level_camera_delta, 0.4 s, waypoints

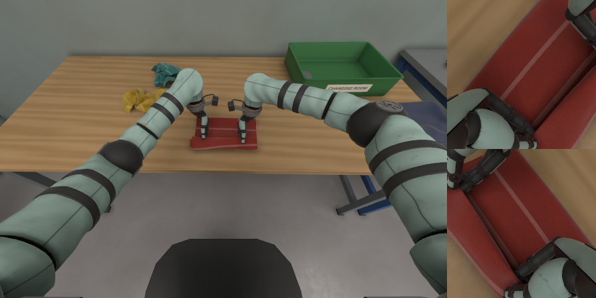R 70 506 370, -1 75 -66, -14 66 74, 1, tips 14 31 106, 18 45 106, 3 45 106. L -73 508 391, 0 73 -68, -14 -68 -72, 0, tips 13 -33 105, 17 -45 106, 3 -45 106. Base. Head 0 48. Camera 534, 0 84 55, 100 0 0

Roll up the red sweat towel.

R499501507529499499541t499480499i499522498m500521499 L501499506529500501541t500521499i500478499m500480499 B500500500 E500500
